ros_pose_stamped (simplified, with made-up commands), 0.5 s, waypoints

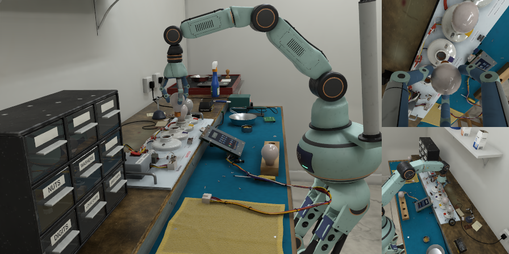R 581 -63 1101, -1 0 -100, -94 33 0, 55, tips 0 -35 146, 32 18 146, -31 18 147. Base. Camera 694 1391 1385, -11 -96 -27, -99 12 -4
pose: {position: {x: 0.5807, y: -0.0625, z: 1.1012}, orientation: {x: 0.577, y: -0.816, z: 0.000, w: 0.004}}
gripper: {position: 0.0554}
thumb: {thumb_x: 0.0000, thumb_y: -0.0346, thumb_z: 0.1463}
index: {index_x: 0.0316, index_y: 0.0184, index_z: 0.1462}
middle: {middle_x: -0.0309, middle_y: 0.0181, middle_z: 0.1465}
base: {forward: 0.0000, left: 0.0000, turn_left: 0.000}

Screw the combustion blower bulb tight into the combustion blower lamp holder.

pose: {position: {x: 0.5948, y: -0.0685, z: 1.0853}, orientation: {x: 0.577, y: -0.817, z: -0.010, w: 0.012}}
gripper: {position: 0.0407}
thumb: {thumb_x: 0.0000, thumb_y: -0.0214, thumb_z: 0.1422}
index: {index_x: 0.0150, index_y: 0.0087, index_z: 0.1407}
middle: {middle_x: -0.0149, middle_y: 0.0086, middle_z: 0.1410}
base: {forward: -0.0001, left: -0.0002, turn_left: 0.000}
